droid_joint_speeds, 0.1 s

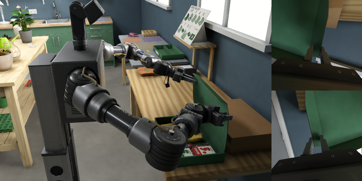R joints 74 48 -91 113 -3 -42 85, 667 -171 1093, 87 39 -31, -42 91 -2, 23. L joints 66 58 -83 119 -4 -44 83, 641 253 1092, 91 -28 -31, 31 95 2, 23. Torso joints 800. Base. Camera 222 -1112 1658, 5 91 -41, 100 -7 -2

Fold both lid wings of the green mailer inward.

[0.02, -0.17, -0.05, 0.16, 0.07, -0.64, 0.09, 0.82, -0.06, -0.17, 0.00, 0.17, 0.15, -0.66, -0.03, 0.82, -0.005, 0.000, 0.000, 0.00]
